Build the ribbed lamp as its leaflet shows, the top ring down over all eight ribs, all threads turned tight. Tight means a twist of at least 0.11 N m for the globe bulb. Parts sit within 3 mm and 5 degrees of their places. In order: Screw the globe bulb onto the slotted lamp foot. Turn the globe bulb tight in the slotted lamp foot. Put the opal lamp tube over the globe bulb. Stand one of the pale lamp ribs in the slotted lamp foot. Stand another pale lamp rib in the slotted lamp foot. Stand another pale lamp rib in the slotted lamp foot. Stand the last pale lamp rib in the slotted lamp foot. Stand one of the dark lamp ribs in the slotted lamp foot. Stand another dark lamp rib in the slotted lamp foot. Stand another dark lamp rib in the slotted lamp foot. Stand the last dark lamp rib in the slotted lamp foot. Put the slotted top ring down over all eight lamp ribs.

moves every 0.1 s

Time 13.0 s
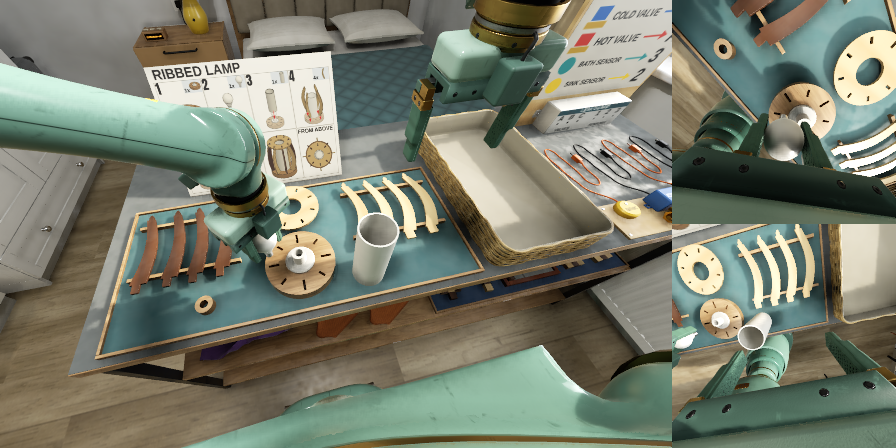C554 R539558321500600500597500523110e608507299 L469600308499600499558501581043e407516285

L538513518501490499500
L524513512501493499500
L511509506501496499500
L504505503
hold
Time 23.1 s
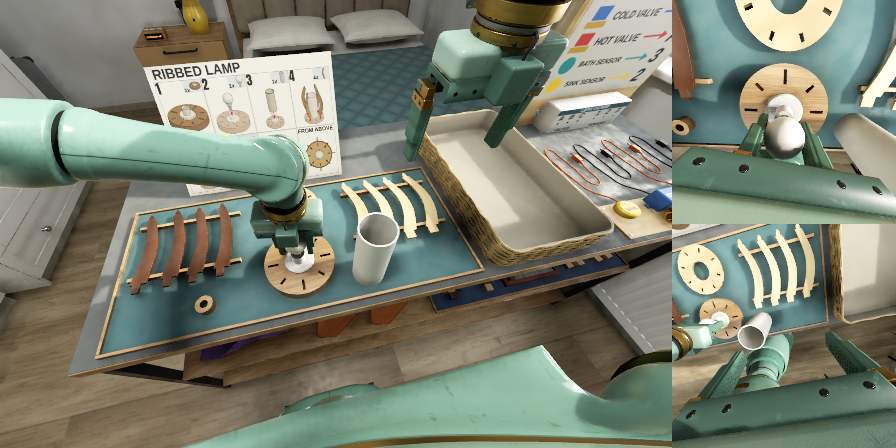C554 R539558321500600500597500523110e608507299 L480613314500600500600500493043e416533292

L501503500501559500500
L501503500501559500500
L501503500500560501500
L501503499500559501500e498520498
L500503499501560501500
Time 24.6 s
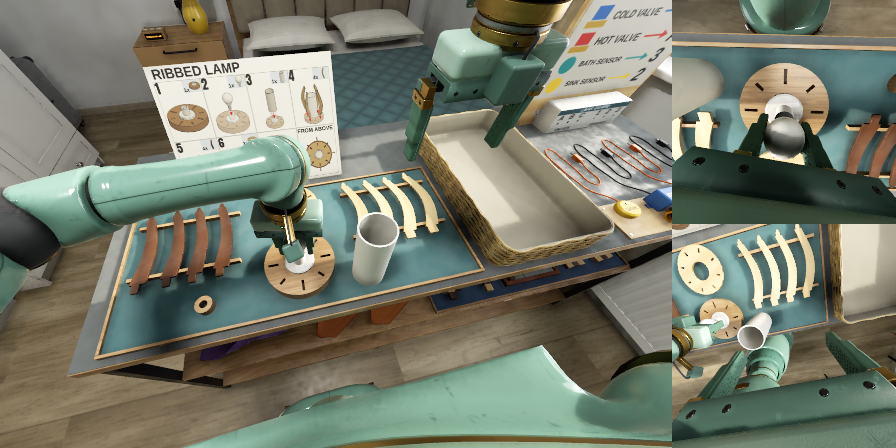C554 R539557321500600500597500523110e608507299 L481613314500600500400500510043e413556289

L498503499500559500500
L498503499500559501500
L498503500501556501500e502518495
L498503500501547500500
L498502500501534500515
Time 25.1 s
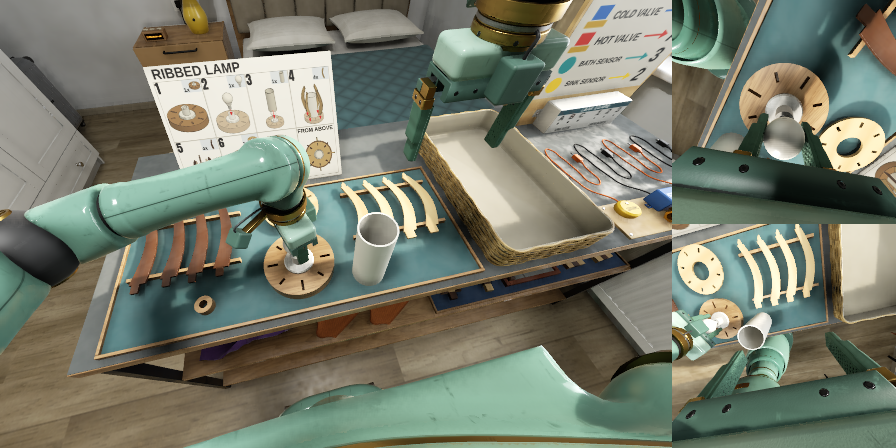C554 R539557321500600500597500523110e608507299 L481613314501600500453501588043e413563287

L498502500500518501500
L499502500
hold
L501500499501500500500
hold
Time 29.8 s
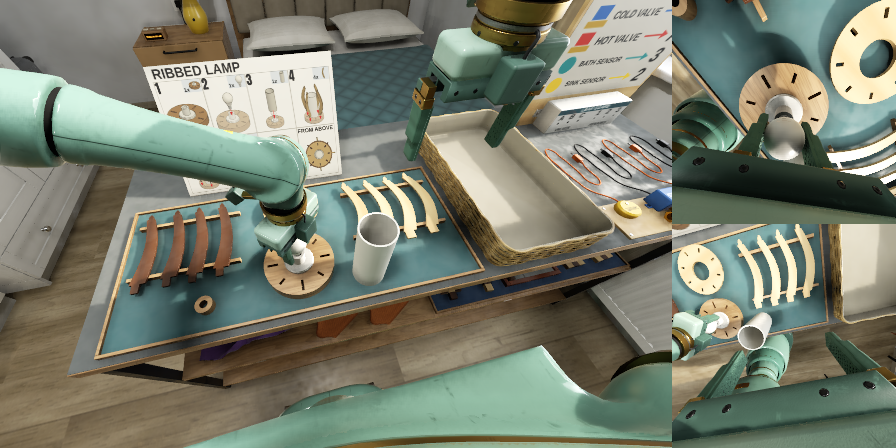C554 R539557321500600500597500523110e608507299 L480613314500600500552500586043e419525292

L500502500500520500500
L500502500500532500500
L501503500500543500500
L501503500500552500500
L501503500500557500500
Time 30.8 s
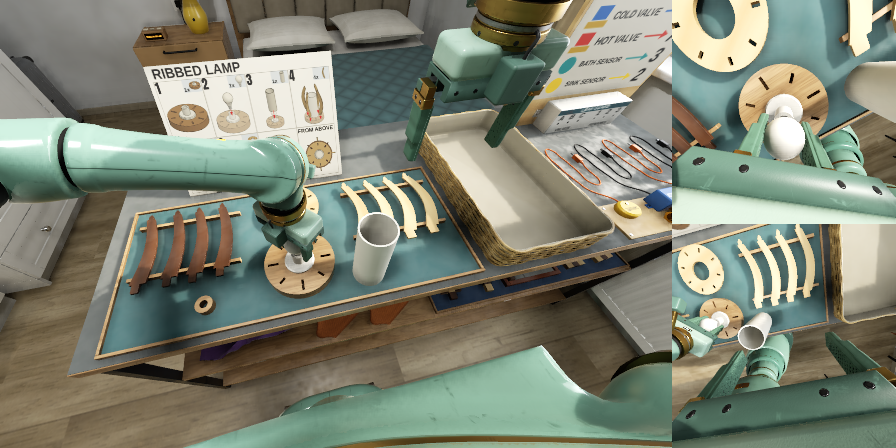C554 R540557321500600500597500523110e608507299 L481613314500600500576500435043e414538292

L501503499500558501500
L501503499501558501500
L501503499501559501500
L501503499501559501500
L501503499501558500500e499519497
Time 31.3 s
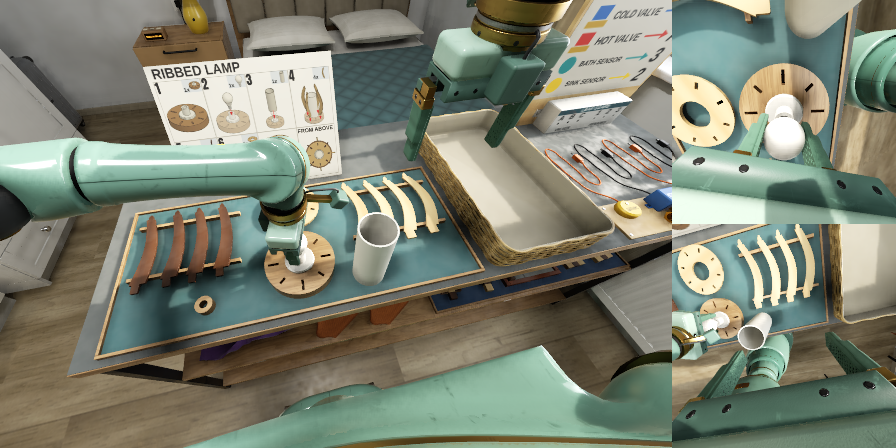C554 R539557321500600500597500523110e608507299 L481614314500600500482500402043e413545291

L501503498500558500500
L500503498501557500500
L500503498501558500500
L500503498501558501500
L500502498500557501500
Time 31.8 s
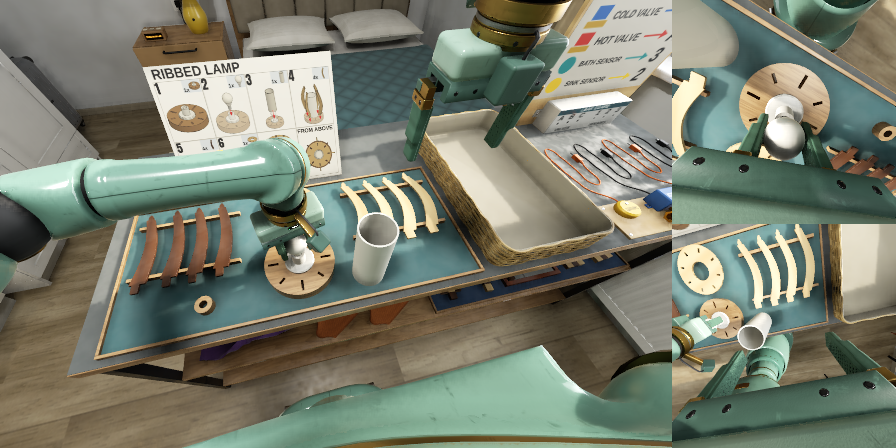C554 R539557321500600500597500523110e608507299 L481614314500600500407500464043e412552289

L499502498500558500500e500518495
L499503498500559500500
L499502499500555501500
L499502499500550501500
L499502499500539501500
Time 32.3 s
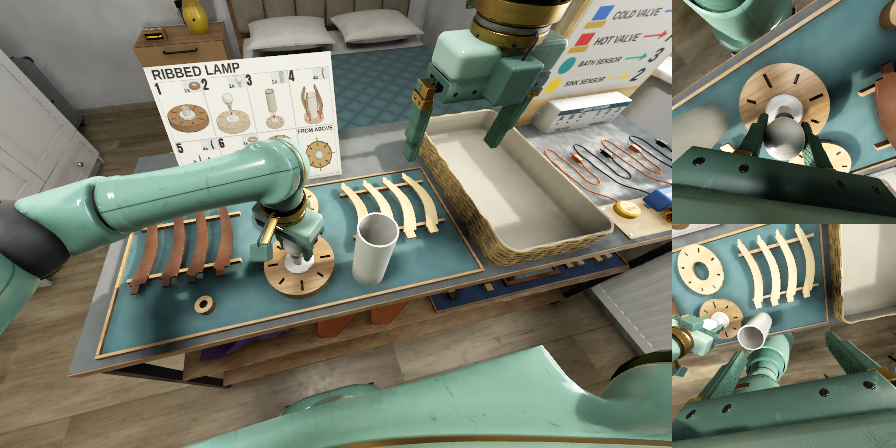C554 R539558321500600500597500523110e608507299 L481614314500600499417501556043e413559288

L499502500501527501500
L499502500501516501500
L499502500501508501500
L499502500500504501500
hold
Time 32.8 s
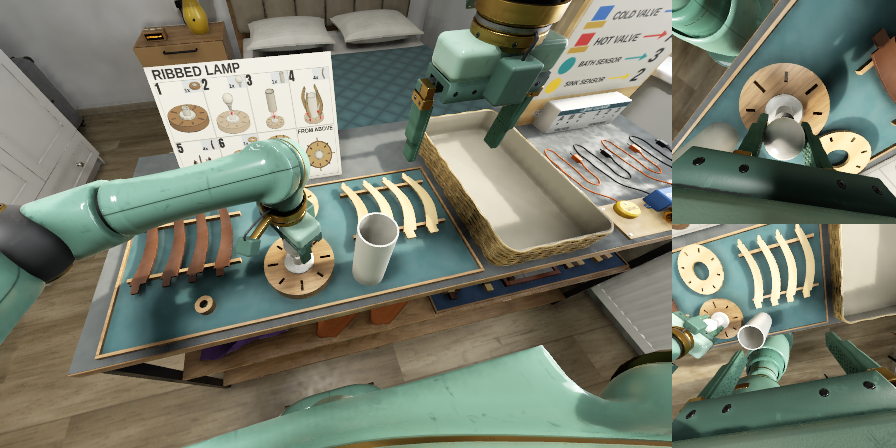C554 R539558321500600500597500523110e608507299 L481614314500600499430501571043e413561287

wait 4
L499503500501501500500
L499503500501503500500
L499503500500508501500
L499503500500513501500
L499503499500515500500
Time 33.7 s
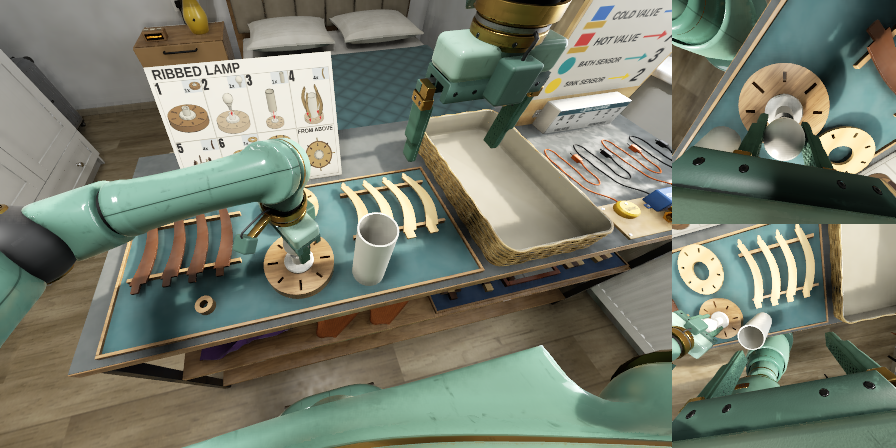C554 R539558321500600500597500523110e608507299 L481614314500600500437500578044e413562287

L499503499500515500500
L500503499500510500500
hold
hold
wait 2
L500502499500502500527
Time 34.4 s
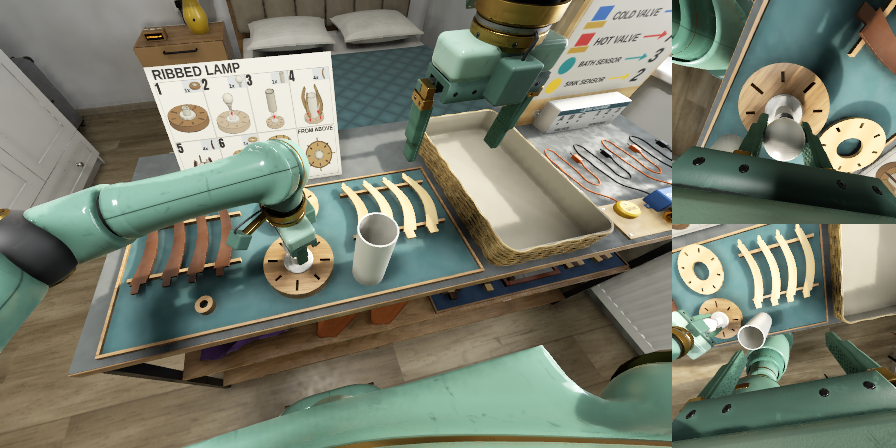C554 R539558321500600500597500523110e608507299 L480614314500600500447500585043e413563287

R499501500
R493507497 L500501499
R486516493 L500497499500500500500
R476527488 L500489499
R468536485 L500480499
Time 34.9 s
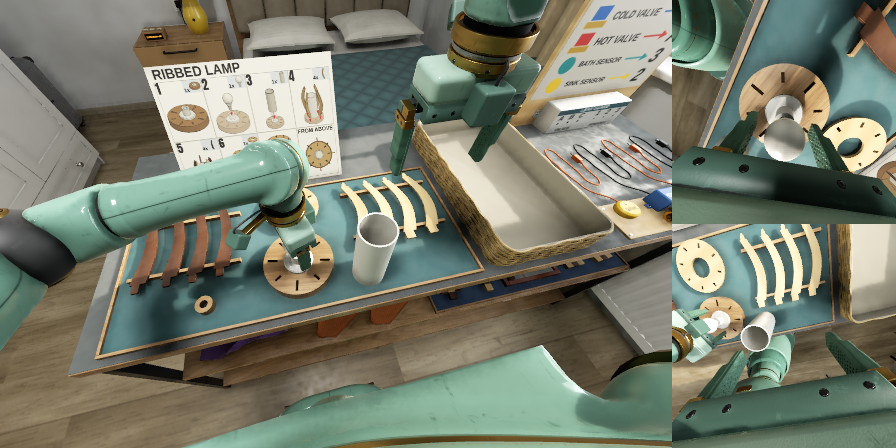C554 R534564319500600500597500522110e604508303 L480613314500600500448500586070e413562287

R464540484500500500500 L500467500
R465540484 L498458499500499500500
R472532486 L485457497500492500500
R481522490 L470463495499484500460e473470493
R489511494 L459468494499479500460
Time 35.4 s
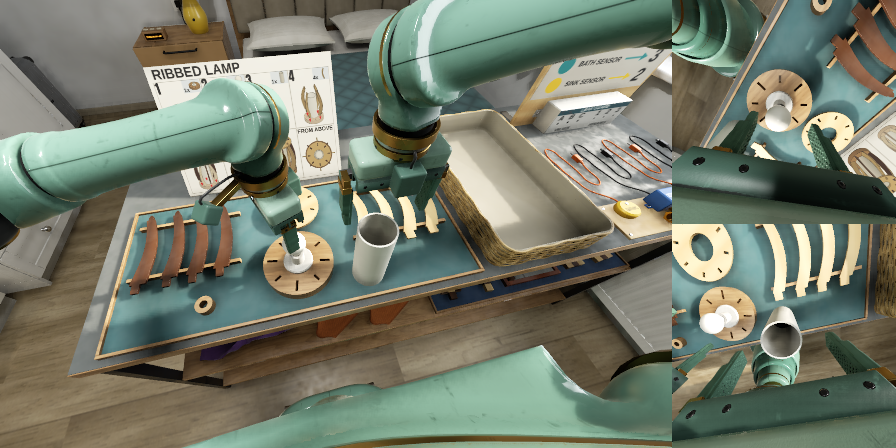C554 R519581312501600500597499522110e589512313 L474594313500600500439500580063e406546288

L455470493499477500464
R500500499 L454470493500475500500
L454471493500475500500
L454472493499476500500
L453472494499476500500
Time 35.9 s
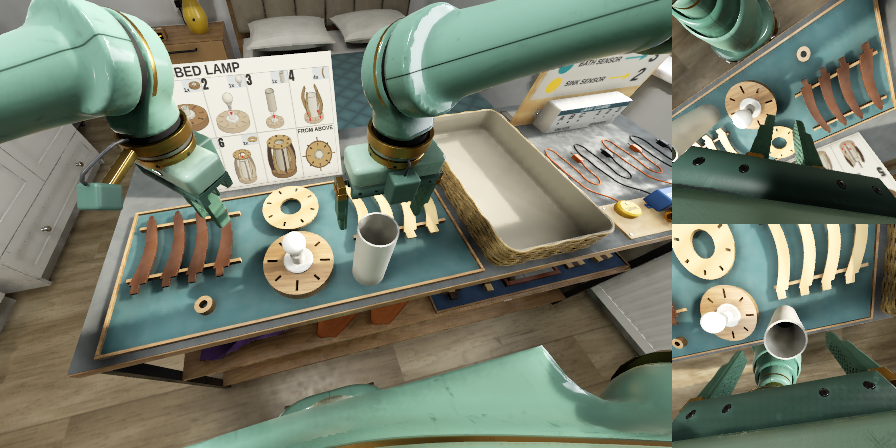C554 R518582311500600500597500522110e588513314 L451579310501600501412500548027e388532275

L454472494499476501500
L457473493499477501500
L465478495499481500500
L475485496499487500500
L487492498500493501500
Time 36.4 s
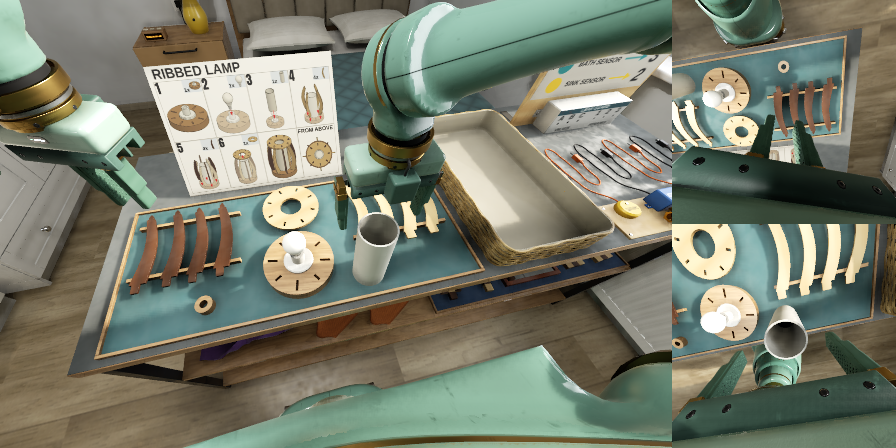C554 R518582311500600500597500522110e588513314 L432567307501600500401501515027e377524261

hold
hold
hold
R501510498
R503522497
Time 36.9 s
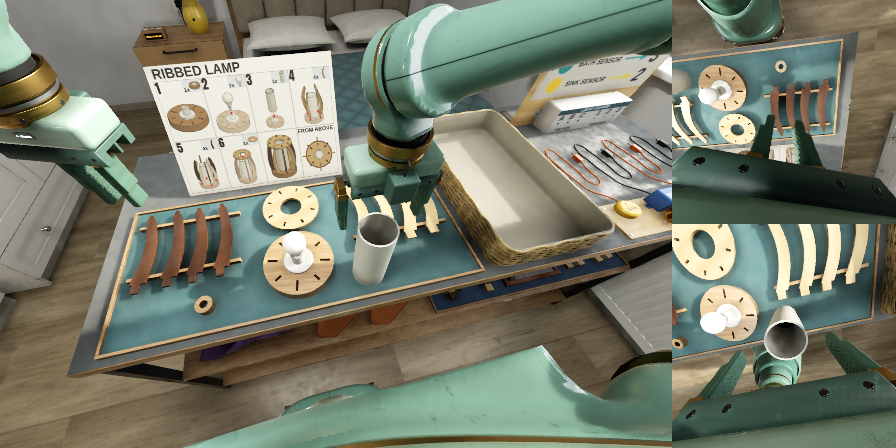C554 R518584311500600500597500522110e588513314 L431566307500600500401500512027e377523260

R503534498
R501540500
R500535500
R500526499
R500514499
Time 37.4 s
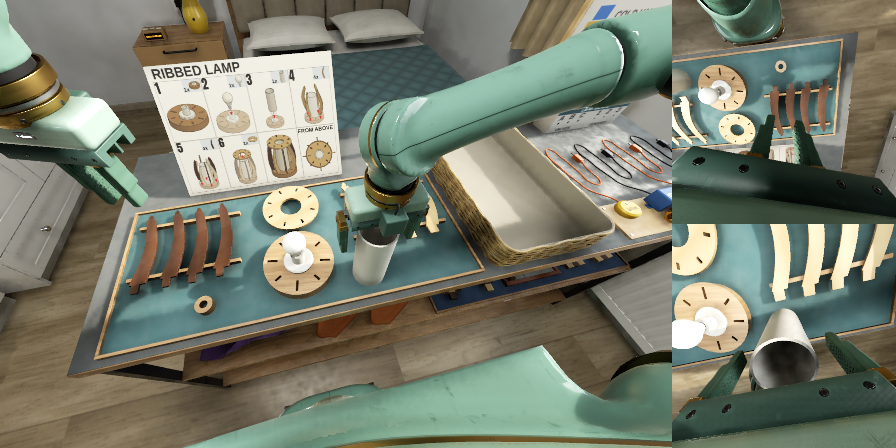C554 R519600310500600500597500522110e587524317 L431566307500600500401500512027e377523260

hold
hold
R500499500500500500460
R500499500500500500460
R500499500500500500467
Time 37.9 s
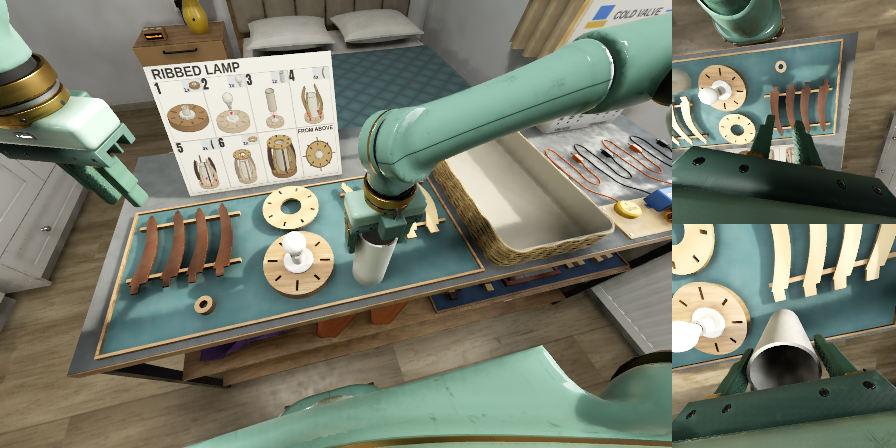C554 R519602311500600500597500522081e587525318 L431566307500600500401500512027e377523260

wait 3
R501500499500500500490
hold
R500498499
R500490499
R499479500
R495465500
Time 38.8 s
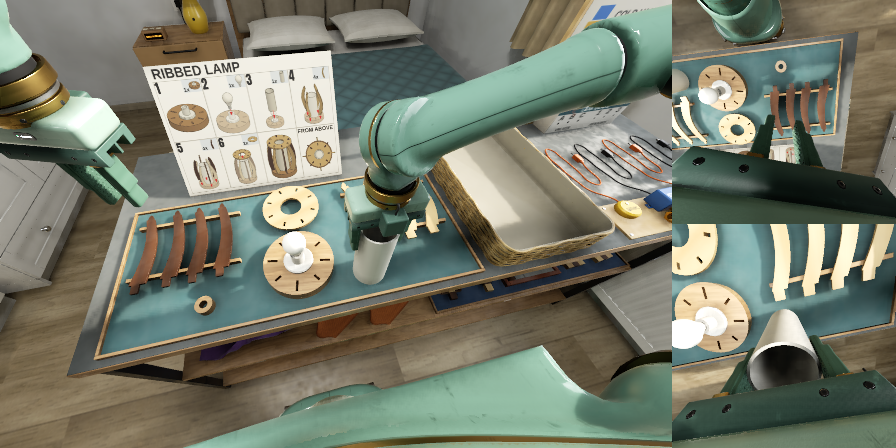C554 R519600310500600500597500522070e587522317 L431566307500600500401500512027e377523260

R489454500
R483449500
R479448500
R477448500e482470494
R475451501
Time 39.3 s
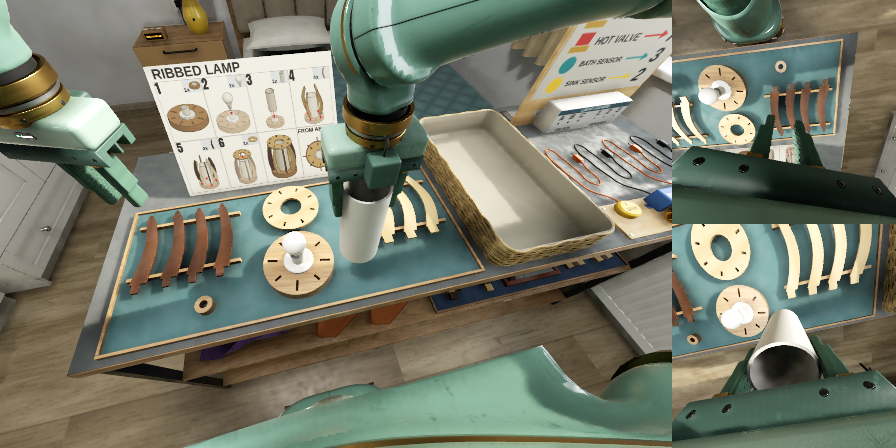C554 R510573311500600500597500522070e581506314 L431566307500600500401499512027e377523260

R466465502
R455479503
R449498503
R451510504
R463514503
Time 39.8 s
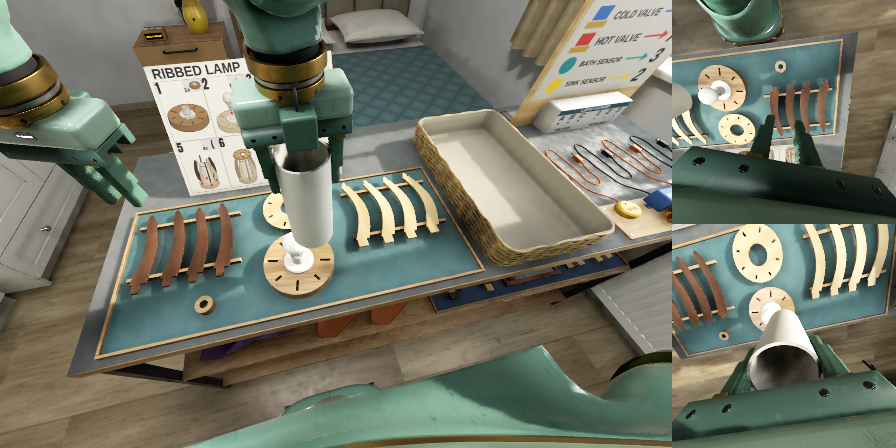C554 R488565313501600499597499522070e559500314 L431566307500600500401499512027e377523260

R475511502
R488506501
R495503500
hold
hold
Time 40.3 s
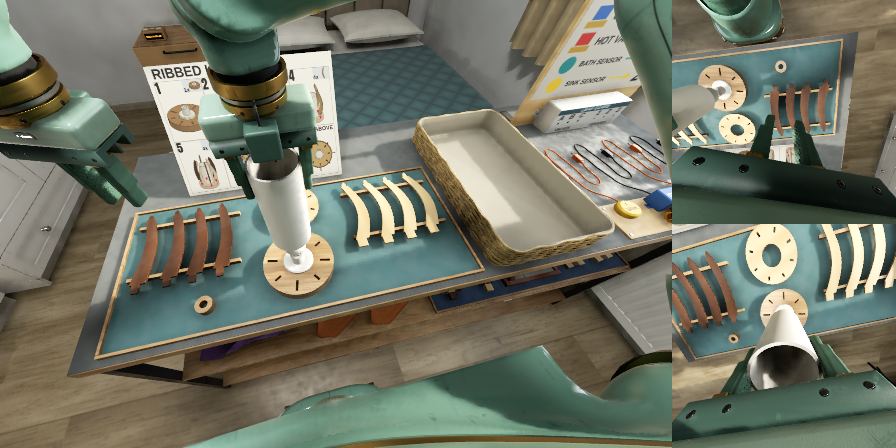C554 R481568314500600500597500522070e552502315 L431566307500600500401500512027e377523260

hold
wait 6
R500508499501500500500
R500518498
R500530499501500500500
R500538500
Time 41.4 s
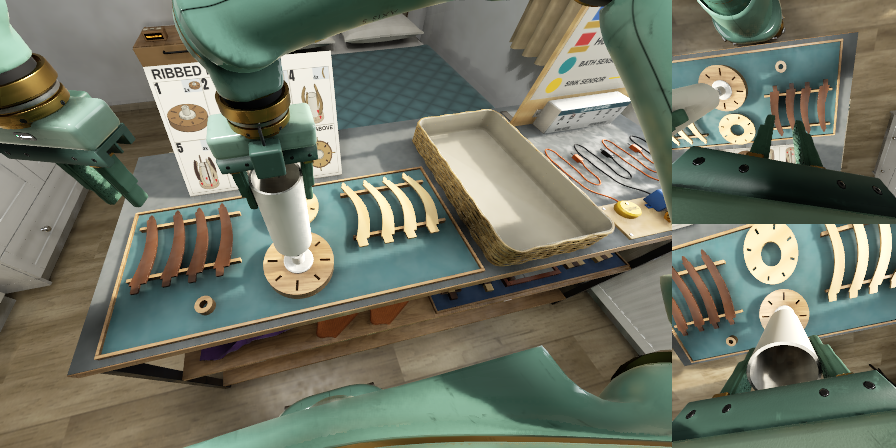C554 R481574314500600501597500522070e551506317 L431566307500600500401500512027e377523260

R500541500
R501537499
R501528499e498520506
R500519500e500517505
R500513500e499512503
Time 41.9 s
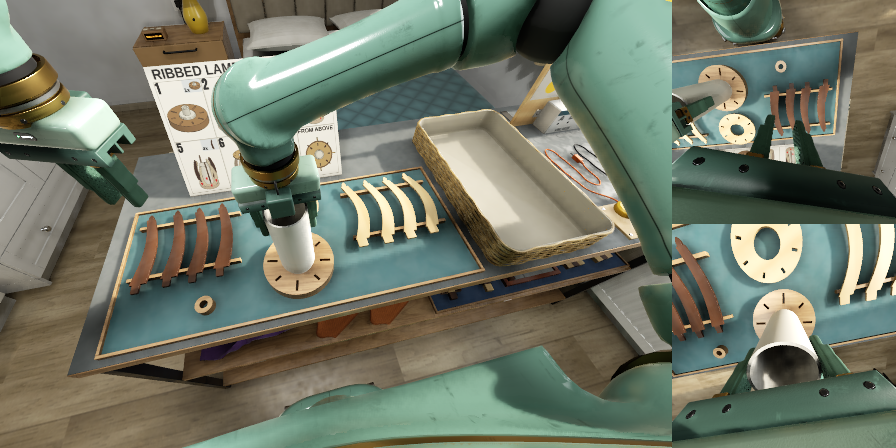C554 R481593314500600501597499522070e549517320 L431566307500600500401500512027e377523260

R500511500500500500522e500508502
Re500504501
hold
R500498500
R500496500
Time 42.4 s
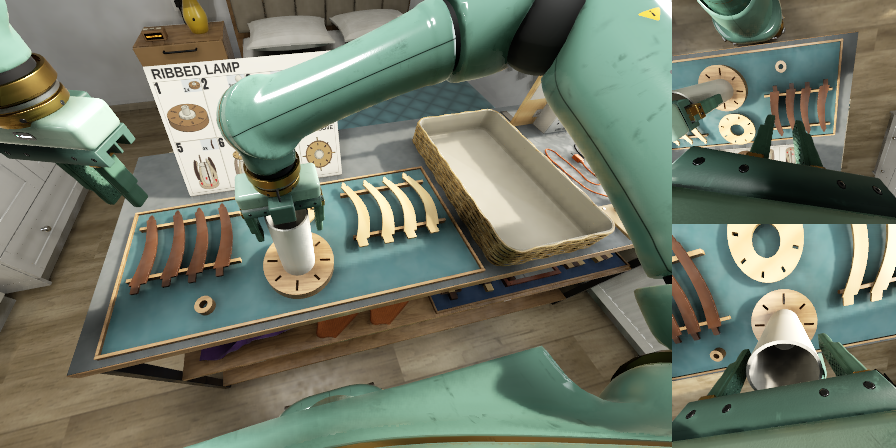C554 R481595314500600501597499522092e549519321 L431566307500600500401500512027e377523260

R501487499
R501477499
R503464501
R507457506
R518462520
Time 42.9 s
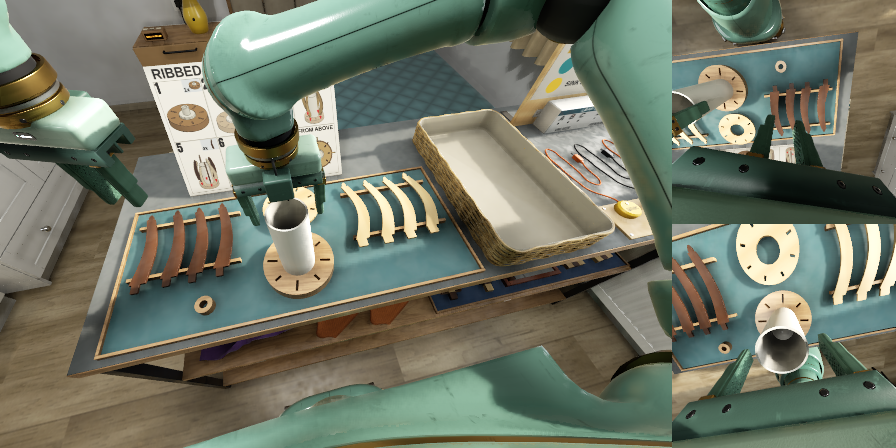C554 R482582315500600501597500522092e552511319 L431566307500600500401500512027e377523260

R531474533
R538484541
R539491542500500500460
R537504541500500500460
R534518537500500499465
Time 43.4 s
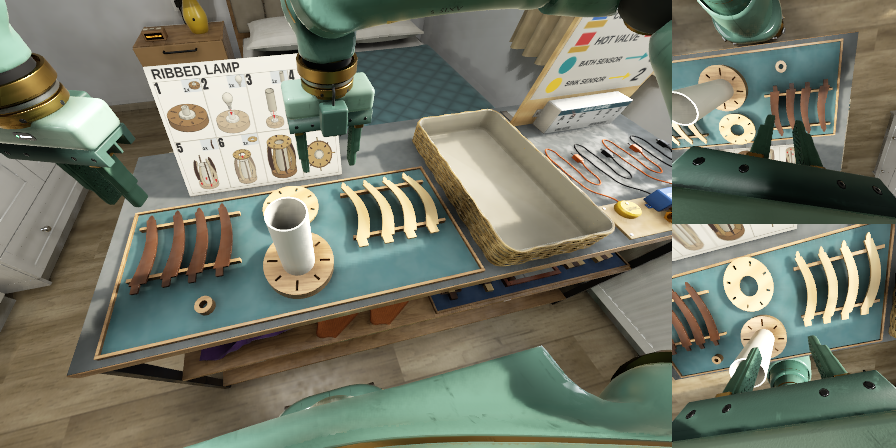C554 R498574332499600501597500523065e570511318 L431566307500600500401500512027e377523260

R527535530500500499500
R520547522
R516553518
R515554517
R515554516
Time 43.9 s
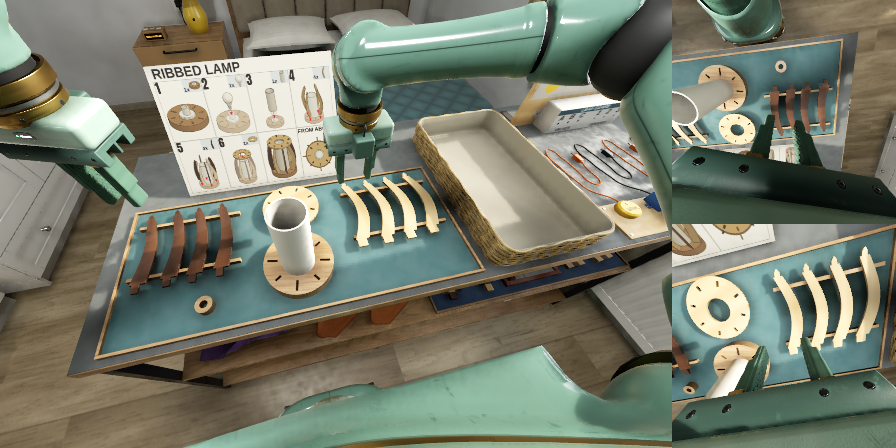C554 R511598346500600500597500523046e576527321 L431566307500600500401500512027e377523260

R514551516
R511541513
R508529508
R504515504
hold
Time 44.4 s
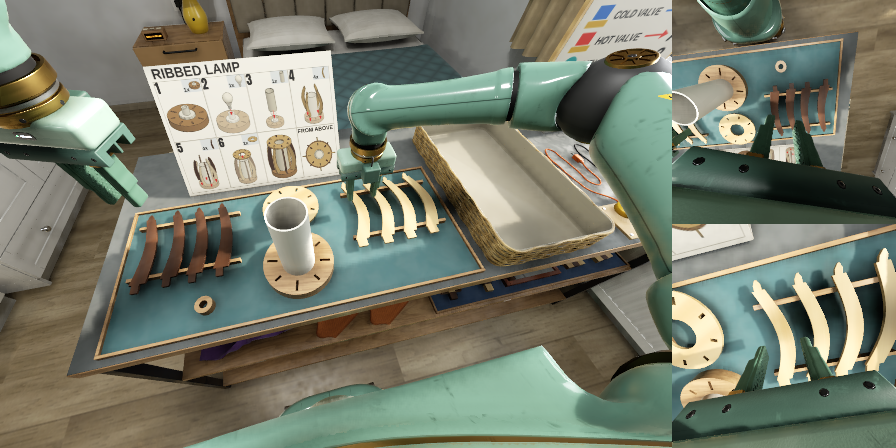C554 R516617352500600500597500523046e577539321 L431566307500600500401500512027e377523260

hold
hold
hold
R501507498
R502515497
R502522497499501500500
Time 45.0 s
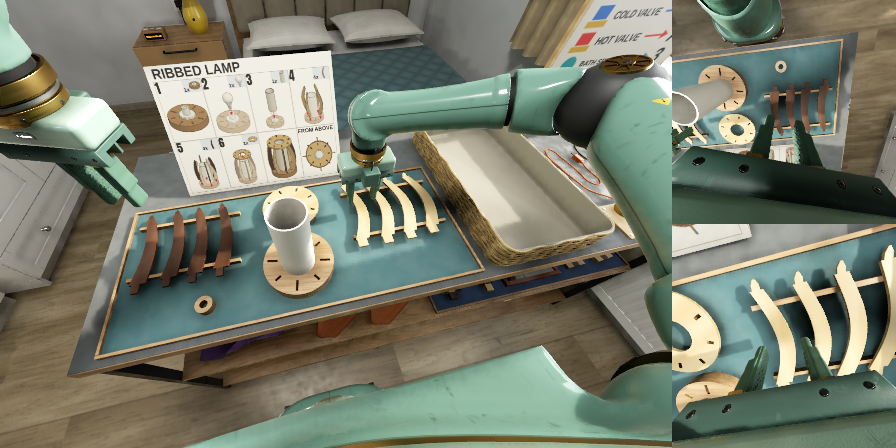C554 R517620352500600500597500523046e578541321 L431566307500600500401500512027e377523260

R501524498
R501522498
R500516499
R500509500
R500504500501500500472
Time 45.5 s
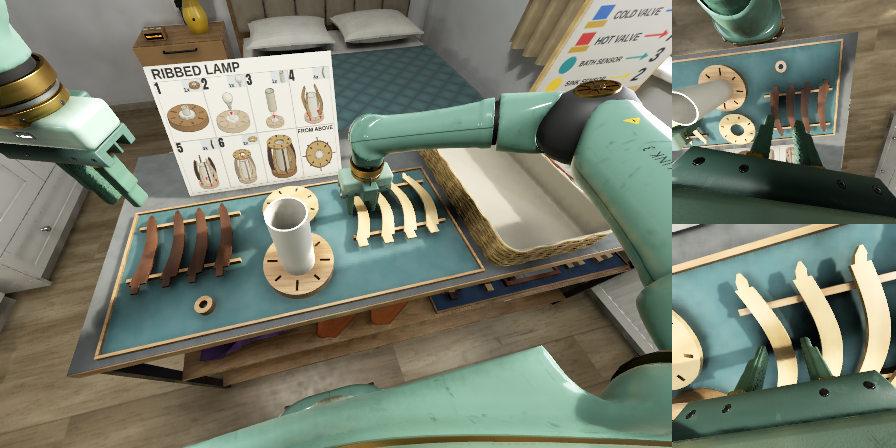C554 R517630351500600499598500522046e576547321 L431566307500600500401500512027e377523260

hold
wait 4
R500499499500500500490
hold
R500498500
R500490500
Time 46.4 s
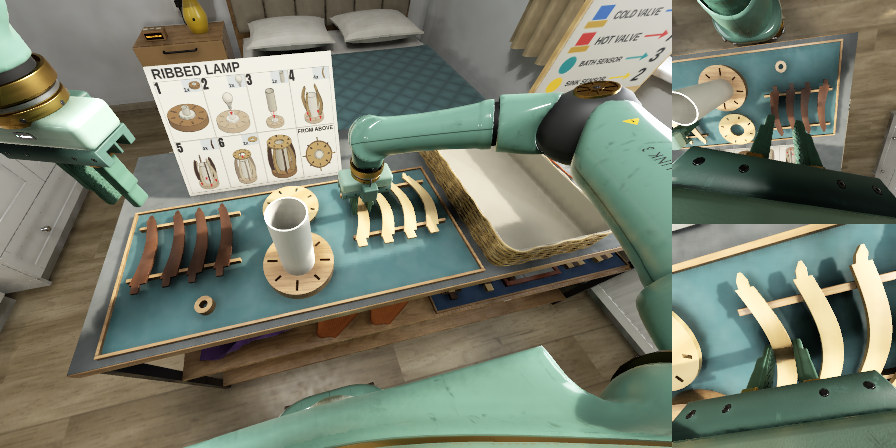C554 R517630351500600500598500522025e576547321 L431566307500600500401500512027e377523260

R500480500502499501500 L502500500
R500470499509497503500 L509500505500503499500
R500464499517494505500 L519500511501507498500
R499466499526490508500 L532499520503512497500
R497470499532488510500 L543499526505516497500
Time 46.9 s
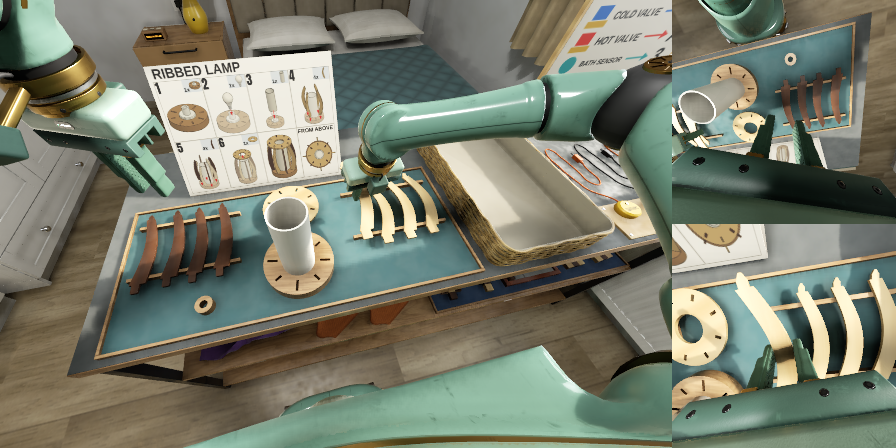C554 R517615351493597523595500530025e586539319 L438566312502600502402502522027e381524267

R496472498534487512500 L549500529505518496500
R496472498535487512500 L550500530506519496500
R496474497536487512500 L550500531506519496500
R496475496537487512500 L551500531506519496500
R496477494536487512500e525526478 L551500531507518496500
